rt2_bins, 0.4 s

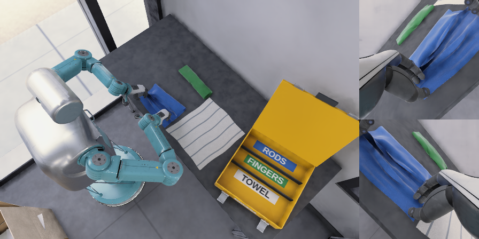R 457 -125 32, 0 0 -100, 99 17 0, 22, tips 15 28 124, 21 65 125, 4 65 125. L 449 81 32, 0 0 -100, -100 9 0, 21, tips 15 -29 124, 21 -65 125, 4 -65 126. Base. Camera 230 -642 1339, 21 33 -92, 77 -63 -4

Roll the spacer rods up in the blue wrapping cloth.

0 128 128 123 128 128 128 197 128 128 128 128 128 128 128 128 128 128 128 123 128 128 128 197 128 128 128 128 128 128 128 128 128 128 128 128
